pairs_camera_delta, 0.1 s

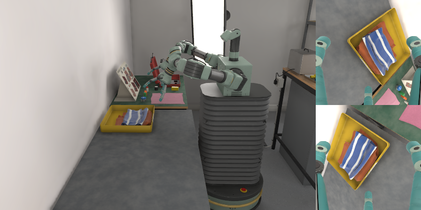R 3 -196 2038, -52 78 34, 85 50 15, 142, tips 0 -82 147, 71 41 146, -71 41 146. L -13 -81 1749, -52 79 34, -85 -50 -15, 142, tips 0 82 146, 71 -41 146, -71 -41 147. Base. Camera 1542, -2 -93 -37

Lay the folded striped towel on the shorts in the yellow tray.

R: position x=-1 y=+0 z=-1 thumb thumb_x=+0 thumb_y=+1 thumb_z=+0 index index_x=+0 index_y=-1 index_z=+1 middle middle_x=+0 middle_y=-1 middle_z=+1 | L: position x=-2 y=+0 z=+1 thumb thumb_x=+0 thumb_y=+0 thumb_z=+0 index index_x=+0 index_y=+0 index_z=+0 middle middle_x=+0 middle_y=+0 middle_z=+0 | base forward=+0 left=+0 turn_left=+0.0
